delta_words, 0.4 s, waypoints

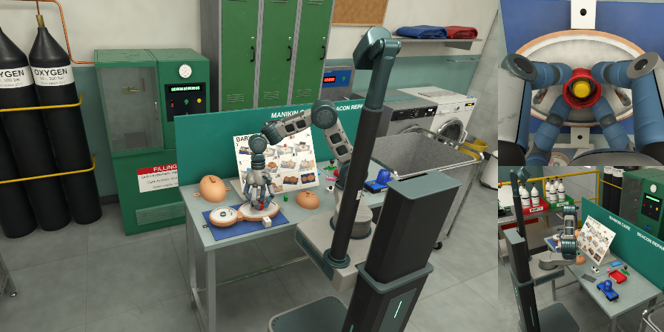R 80 776 1108, 9 97 -21, -93 15 33, 35, tips 0 -26 157, 28 0 157, 0 28 157, -27 0 157. Base. Camera 836, 2 47 88, 100 -5 0

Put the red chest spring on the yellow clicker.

R down 1 tipaway 0 open 5t500497500i503500500m500503500r496500500 B500500500
